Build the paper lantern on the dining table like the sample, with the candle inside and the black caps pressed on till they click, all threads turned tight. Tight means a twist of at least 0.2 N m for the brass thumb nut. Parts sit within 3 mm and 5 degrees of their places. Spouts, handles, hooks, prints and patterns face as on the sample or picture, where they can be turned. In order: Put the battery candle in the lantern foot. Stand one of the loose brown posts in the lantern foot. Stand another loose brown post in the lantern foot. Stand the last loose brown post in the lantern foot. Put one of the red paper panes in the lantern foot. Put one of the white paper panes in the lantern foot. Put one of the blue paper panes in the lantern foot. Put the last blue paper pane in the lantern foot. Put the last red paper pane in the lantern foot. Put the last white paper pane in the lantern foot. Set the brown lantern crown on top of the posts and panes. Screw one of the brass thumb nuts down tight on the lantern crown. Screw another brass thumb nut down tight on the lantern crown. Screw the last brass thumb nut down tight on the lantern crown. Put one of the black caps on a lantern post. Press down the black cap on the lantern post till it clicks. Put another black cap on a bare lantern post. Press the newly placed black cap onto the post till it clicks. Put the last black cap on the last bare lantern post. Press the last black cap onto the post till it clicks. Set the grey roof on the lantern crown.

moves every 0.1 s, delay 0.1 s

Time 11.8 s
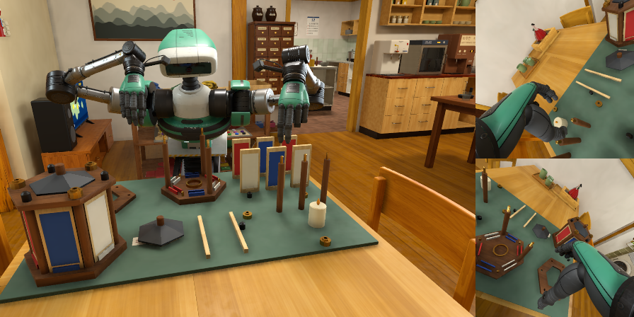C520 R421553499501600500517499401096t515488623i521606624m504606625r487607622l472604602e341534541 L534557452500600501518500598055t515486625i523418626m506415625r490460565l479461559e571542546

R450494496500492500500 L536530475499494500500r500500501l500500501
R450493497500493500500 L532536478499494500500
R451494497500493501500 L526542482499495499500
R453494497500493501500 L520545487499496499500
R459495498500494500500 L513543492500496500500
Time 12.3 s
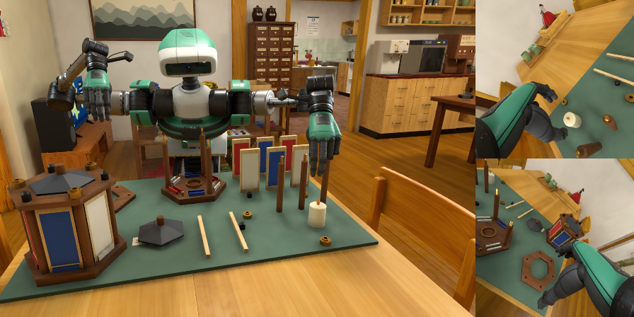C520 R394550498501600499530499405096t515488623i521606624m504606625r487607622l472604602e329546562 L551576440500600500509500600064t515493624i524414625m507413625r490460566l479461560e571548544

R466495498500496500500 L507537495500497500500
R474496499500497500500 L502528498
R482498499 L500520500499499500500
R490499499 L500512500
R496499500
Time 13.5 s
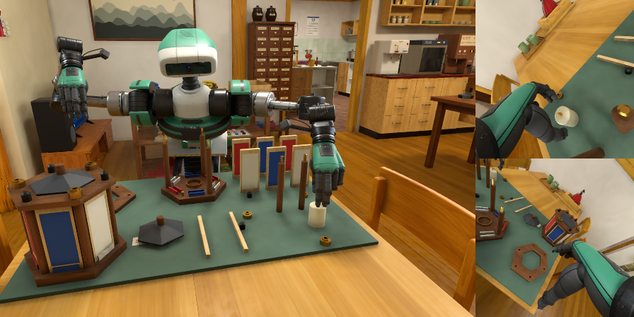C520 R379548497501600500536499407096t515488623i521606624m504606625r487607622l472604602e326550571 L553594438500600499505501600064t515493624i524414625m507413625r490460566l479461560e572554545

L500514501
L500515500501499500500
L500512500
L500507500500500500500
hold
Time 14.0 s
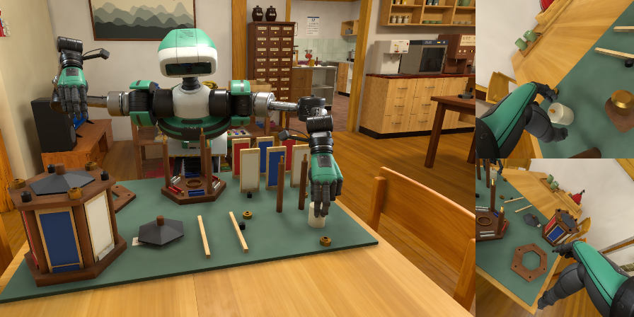C520 R379548497501600500536499407096t515488623i521606624m504606625r487607622l472604602e326550571 L553601439501600500504500600064t515493624i524414625m507413625r490460566l479461560e572556546

hold
hold
Lt502485500i498507500m497505501
Lt500489501i500503501m497503502
Lt501486500i500508500m497508499
Lt501487499i501508499m499508498
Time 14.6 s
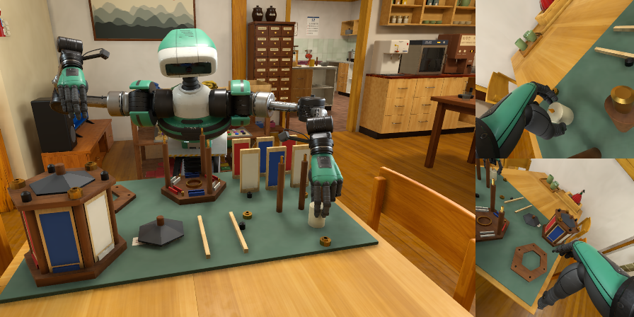C520 R379548497501600500536499407096t515488623i521606624m504606625r487607622l472604602e326550571 L553601439501600500504500600050t516482625i523417626m504416626r490460566l479461560e572556546

Lt502486499i500508500m499508499
Lt502487499i500508499m500507499
Lt501486498m500507498
Lt499485498i499507499
Lt498485497
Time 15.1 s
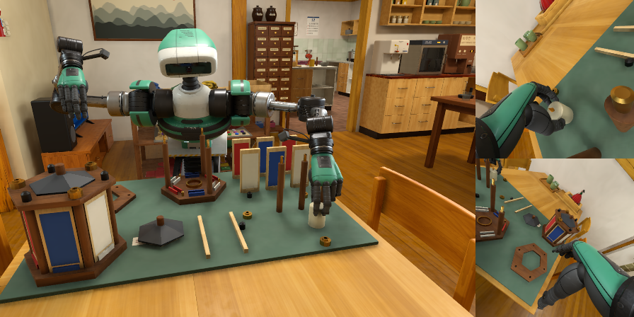C520 R379548497501600500536499407096t515488623i521606624m504606625r487607622l472604602e326550571 L553601439501600500504500600037t517475626i524424626m503423625r490460566l479461560e572556546

Lt497485497
hold
hold
L500493500
L500484500500501500500
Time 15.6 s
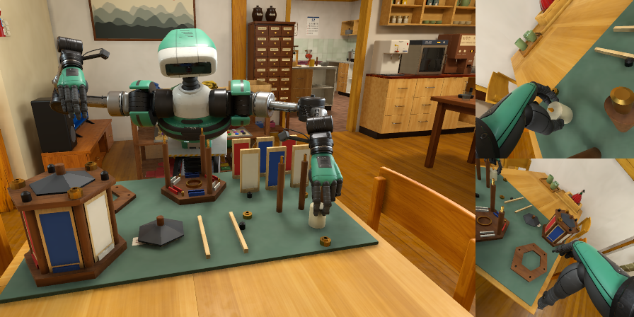C520 R379548497501600500536499407096t515488623i521606624m504606625r487607622l472604602e326550571 L553601439501600500504500600037t514474626i523423626m503422625r490460566l479461560e572556546

L498470500499503500500
L495460501500505500500
L489453502500507500500
L482451501500508500500e493483491
L471456501500509500500
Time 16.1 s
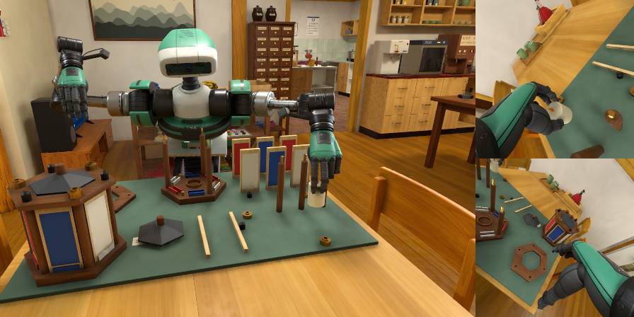C520 R379548497501600500536499407096t515488623i521606624m504606625r487607622l472604602e326550571 L550583439501600500512500599037t514474626i523423626m503422625r490460566l479461560e571552544

L461464502500510500500
L454474505500510500500
L451479508500510500500
L452482514500510500500e494491494
L453482520500510501500e497492498
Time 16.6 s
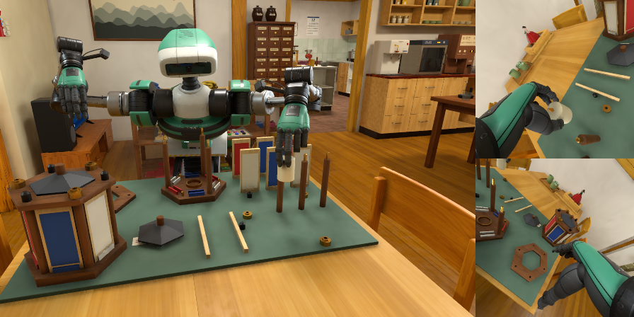C520 R379549497501600500536499407096t515488623i521606624m504606625r487607622l472604602e326550571 L528567441501600500530500595037t514474626i523423626m503422625r490460566l479461560e567546539

L456481525500510501500e498493499
L458482528500511500500e498494499
L459481531500511500500e499492501
L460482533501511500500
L461482534501512500500
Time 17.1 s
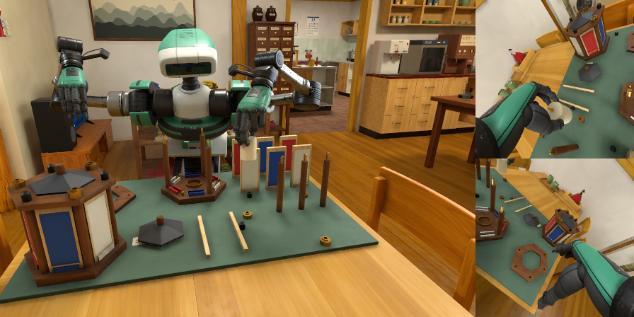C520 R379549497501600500536499407096t515488623i521606624m504606625r487607622l472604602e326550571 L505557456501600499548500588037t513474626i523423626m503422625r490460566l479461560e565542539

L462481534500512501500
L462481535500511501500
L462482535501511500500
L461483535501511500500e491489494
L461486534500511500500e491488495
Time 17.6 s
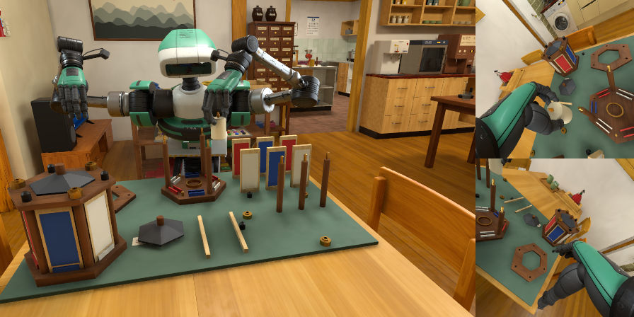C520 R379548497501600500536499407096t515488623i521606624m504606625r487607622l472604602e326550571 L485548474501600500565500576037t513474626i523423626m503422625r490460566l479461560e563538537

L463498533500511501500e493494495
L466515531500511501500e496502495
L473532523500510500500e500509496
L481544517501510500500
L488551511501509500500
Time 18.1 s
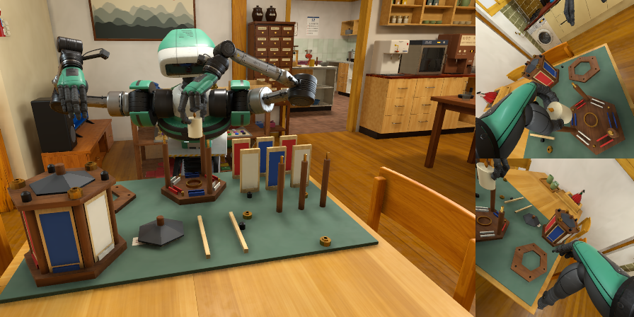C520 R379549497501600500536499407096t515488623i521606624m504606625r487607622l472604602e326550571 L468555490501600499579500562036t513474626i523423626m503422625r490460566l479461560e560536534

L492552507500509500500
L495552504500508500500e507521502
L497549503500508500500e506518503
L499542502500506500500
L500535501500504500500
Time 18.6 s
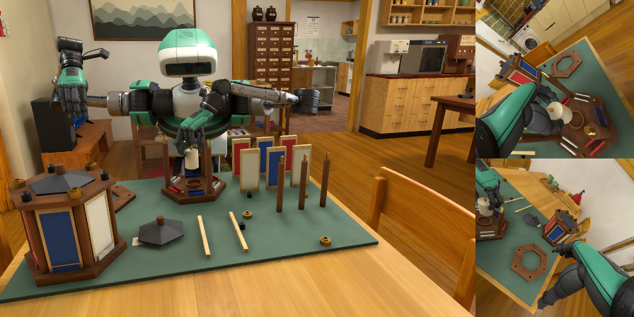C520 R379548497501600500536499407096t515488623i521606624m504606625r487607622l472604602e326550571 L464582493501600500587499549036t513474626i523423626m503422625r490460566l479461560e563547534

L500524500500503500500
L500515500
L500507500
hold
hold
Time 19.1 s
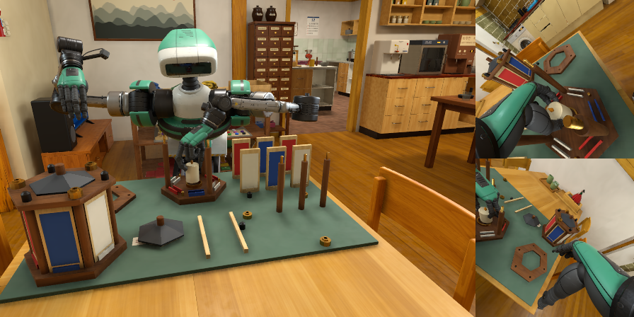C520 R379548497501600500536499407096t515488623i521606624m504606625r487607622l472604602e326550571 L464592493501600500589499546036t513474626i523423626m503422625r490460566l479461560e564553535

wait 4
L501500501501500500500
L502502502502500500500
L502503502502500500500
L501504502502500500500
L501505501
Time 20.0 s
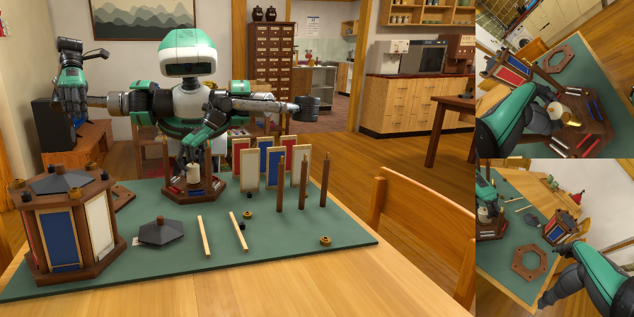C520 R379548497501600500536499407096t515488623i521606624m504606625r487607622l472604602e326550571 L465593494501600502589498546036t513474626i523423626m503422625r490460566l479461560e564553535

L501505500501500500500
L501504500
L500505500
L500505500
L500504501
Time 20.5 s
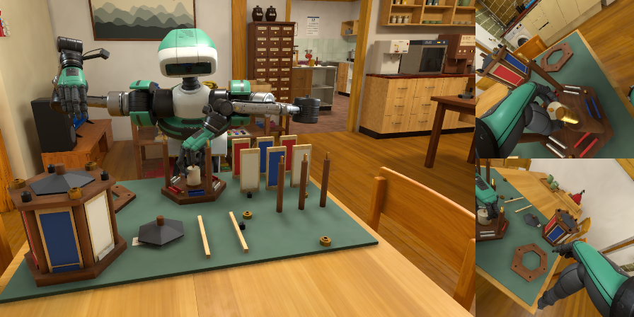C520 R379548497501600500536499407096t515488623i521606624m504606625r487607622l472604602e326550571 L465595494501600504589498546036t513474626i523423626m503422624r490460566l479461560e564554535

hold
L500501500
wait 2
L500499500t500489498i499505500m500505499
L500498500t500496500i500502500m500502500
Lt500501500i500499500m500499500
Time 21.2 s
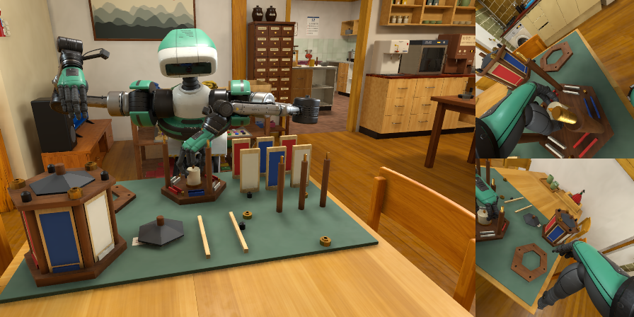C520 R379549497501600500536499407096t515488623i521606624m504606625r487607622l472604602e326550571 L465596494501600504589498546037t513475626i523423626m502422625r490460566l479461560e564555535

Lt500501500m500499500
Lt500501500i500498500m500498500
L500498500t500502500i500497500m500498500
L500494501t501506499i500494500m500494500
L500490501t501515498i500490499m502489500
L500485500i500493499m503490500
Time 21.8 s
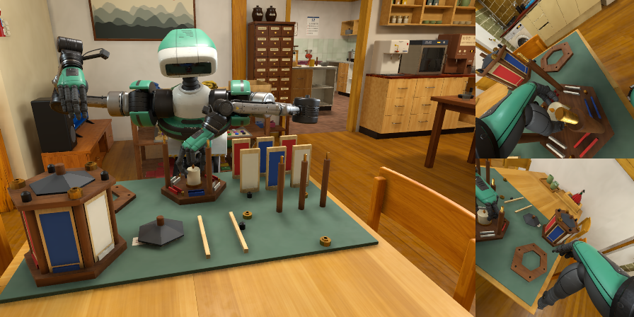C520 R379548497501600500536499407096t515488623i521606624m504606625r487607622l472604602e326550571 L465595494501600504589498546045t513479626i523419626m502418625r490460566l479461560e564554535

L500482500t501508499i500497499m503495500
L500485501i500502500m502501500e499491500
L500489500i500504500m501503500
L500494500m501504500
Lm500504500
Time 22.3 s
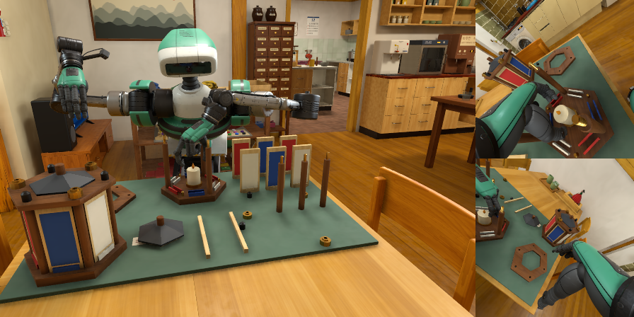C520 R379548497501600500536499407096t515488623i521606624m504606625r487607622l472604602e326550571 L465587494501600503589498546063t515491624i523415625m506411625r490460566l479461560e564551535

Lm500504500
hold
L500499501
R500496501 L500496501
R500492501e500493502 L500492501e499501501
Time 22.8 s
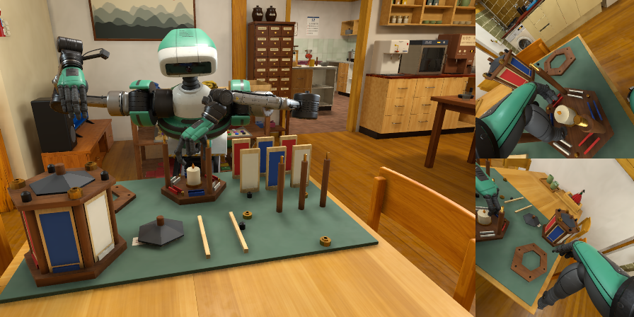C520 R379548497501600500536499407096t515488623i521606624m504606625r487607622l472604602e326550571 L465587494501600504589498546060t515491624i523416625m506416625r490460566l479461560e564551535

R500487501499499500500e500486504 L500487501e498499502
R500482502e500480506 L500482501499499500500e497492504
R500479503e500478505 L500480501e497487505
R500476501e501476502 L500476500e496485505
R500475500e501476500 L500475500e496485505
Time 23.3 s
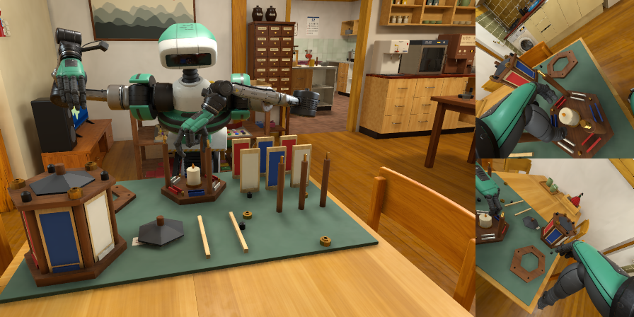C520 R379540498501600499537498407096t515488623i521606624m504606625r487607622l472604602e327542573 L465579495501600502588498547060t515491624i523416625m506416625r490460566l479461560e563548536

R500478500e501477502 L501478501e496484506
R500478500e501476504 L501479500e497482507
R500478500e501475505 L500479500e497480507
R500477500e501475504 L500477500e496479506
R501478500e501476504 L500478501e496480506
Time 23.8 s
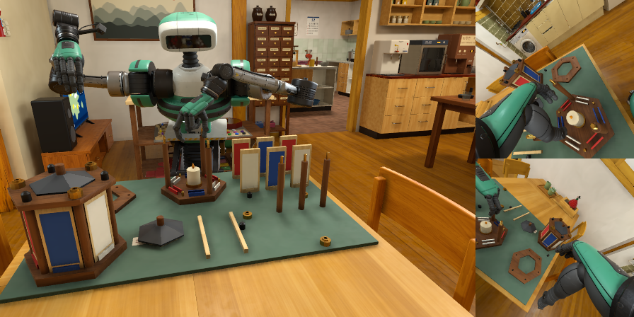C520 R379528498501600499536498407096t515488623i521606624m504606625r487607622l472604602e327529574 L465566495501600502588498547060t515491624i523416625m506416625r490460566l479461560e560538539

R501478500e501477503 L500478500e497480506
R500479500e501478504 L500480500e497481506
R500481500e501478504 L500481500e497481506
R500480500e501478504 L500479500e497481506
R500478500e501478502 L500478500e497480505
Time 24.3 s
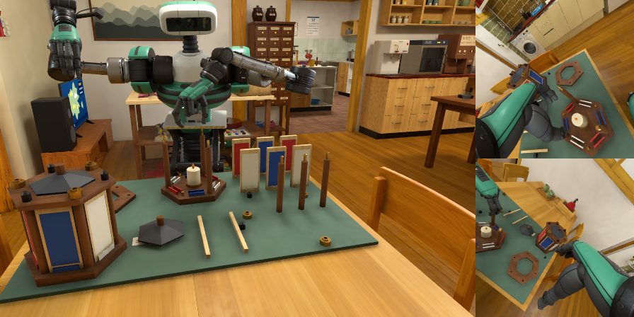C520 R379516498501600499536499407096t515488623i521606624m504606625r487607622l472604602e328516575 L465555495501600503589498547060t515491624i523416625m506416625r490460566l479461560e558528542

R500478500e501479501 L500479500e497482505
R500480500e501480502 L500481501e497482505
R500479500e501479502 L500479500e497481505
R500478500e502479501 L500479500e496481504
R500480499e501479501 L500480500e497481504
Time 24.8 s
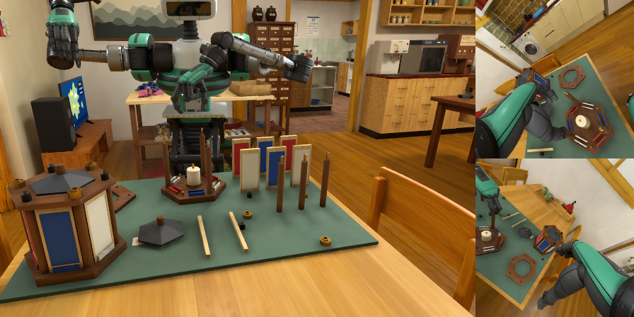C520 R379505497501600499537499407096t515488623i521606624m504606625r487607622l472604602e329505576 L465544495501600503588498547060t515491624i523416625m506416625r490460566l479461560e557518545

R501482499e501481502 L501482500e497483504
R501481500e501481501 L501481500e497484504
R500480500e501481501 L500480500e496483503
R500480500e501481500 L500481500e496483503
R500479500e502481499 L500479500501500500500e496483503
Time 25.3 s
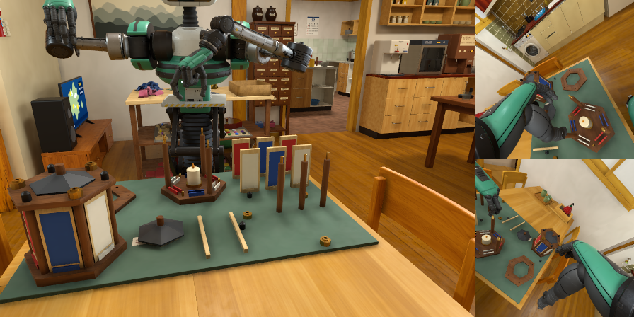C520 R379495497501600499536499407096t515488623i521606624m504606625r487607622l472604602e329494576 L465533495501600502588498547060t515491624i523416625m506416625r490460566l479461560e555508547

R500478499e502480499 L500477500e496482503
R500479499e502480499 L500479500e496482503
R500480500e502480500 L500481500e496483503
R500481500e501480501 L500481500e497484503
R500484499e501482501 L500484500e497486503
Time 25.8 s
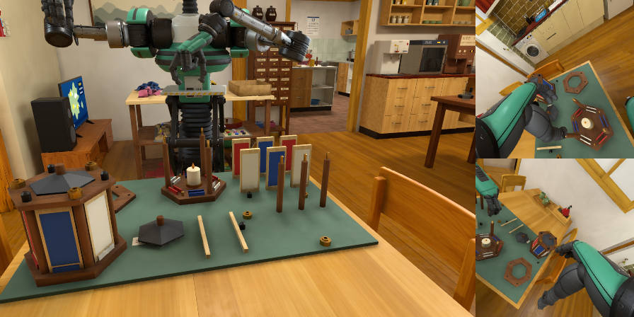C520 R379484497501600499536499407096t515488623i521606624m504606625r487607622l472604602e330484576 L465522494501600503588498547060t515491624i523416625m506416625r490460566l479461560e553499548

R500488499e501488500 L500489500e497491502
R500493500501500500500e501494498 L500493500e497497501
R500498500e501500497 Le496504500
Re501501498
hold
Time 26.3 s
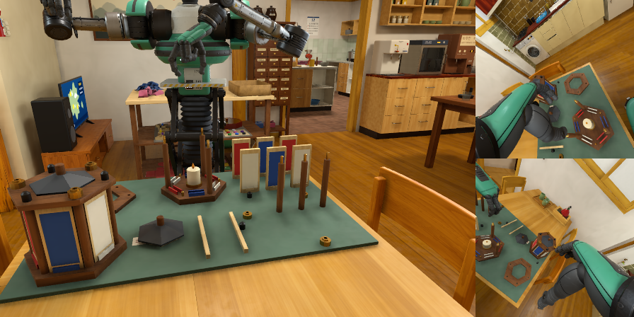C520 R379479497501600500536500407096t515488623i521606624m504606625r487607622l472604602e331479575 L465517495501600503589498546060t515491624i523416625m506416625r490460566l479461560e551496549

L500499500
hold
L501499500t500497500i500503500m500503500
L506503497500499500500t500492500i500509500m500508500
L513507493500497500500t500499500i500501500m500501500
L524514487500494500500t500494500i500503500m500502500r500500499l500500499
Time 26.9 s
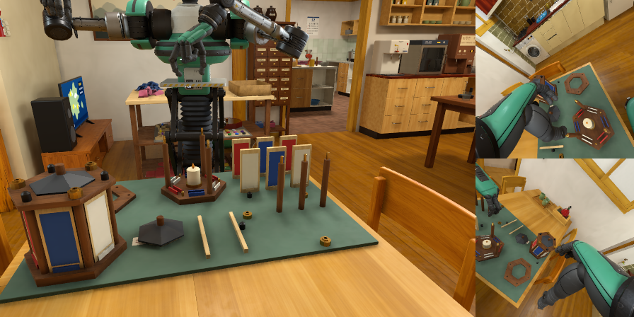C520 R379479497501600500536500407096t515488623i521606624m504606625r487607622l472604602e331479575 L466518494501600503588498547054t515488624i523420625m506419625r490460566l479461560e551496550

L533520482500491500500t500499500i500502500m500502500r500501500l501500500
L539525479500489500500t500496500i500505500m500505500r500500501
L541526478499487500500t500496500i500505500m500504500r500500501
L542526478499486500500t500496500m500504500
L542526477499485499500i500501500m500501500
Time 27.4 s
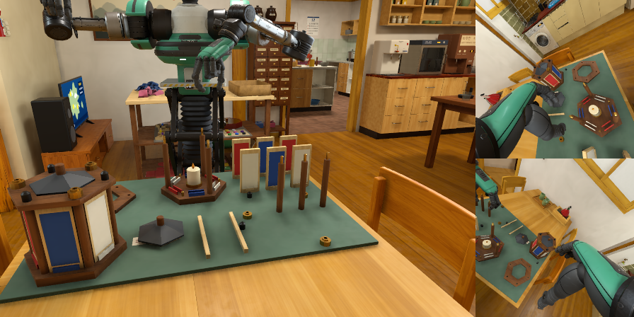C520 R379479497501600500536500407096t515488623i521606624m504606625r487607622l472604602e331479575 L483529484500600503579498561043t515483624i523425625m506424625r490460566l479461560e558499556

L541526477499485499500t501491499i500504500m500504500r500500498l500500498e510501511
L541526477499485500500t500499500i501500500m501500500r500500499l499500500
L541526478499485500500t500493499i500504500m500504500r500500499l500500499
L541527478499485500500t499503500i500499500m500500501r500500501l500500501
L541527477499485500500i500499500
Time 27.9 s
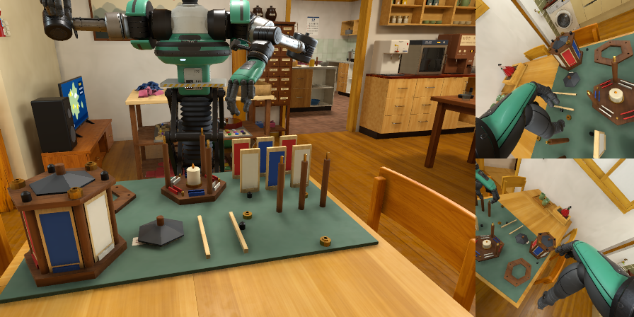C520 R379479497501600500536500407096t515488623i521606624m504606625r487607622l472604602e331479575 L505543472499600502559499580034t515477624i524428625m507427625r490460565l478461559e562501562

L541527478499486499500m500499500
L538527479498487499500
L535528481499488500500
L527528485499491500500
L518525490499493499500
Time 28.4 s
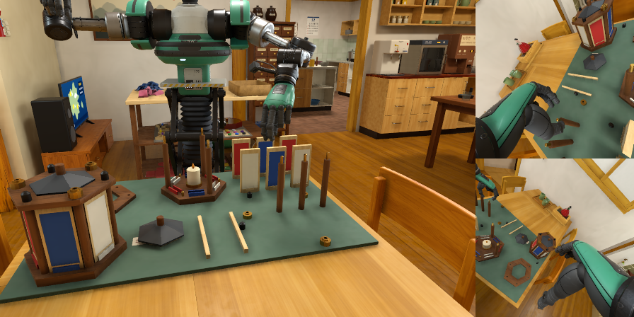C520 R379478497501600500536500407096t515488623i521606624m504606625r487607622l472604602e331479575 L525558460499600501537500593037t515479624i524427625m506427625r490460566l479461560e561505562

L509520495499496499500
L503514498499498500500
L500507500
hold
L500500500
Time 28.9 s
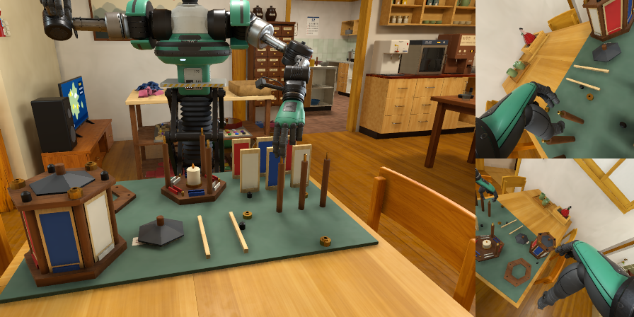C520 R379478497501600500536500407096t515488623i521606624m504606625r487607622l472604602e331479575 L531568457499600500531501595037t515479624i524427625m506427625r490460566l479461560e558508561

L500500500
hold
hold
L500505500
L500512500501499499500
L499517500
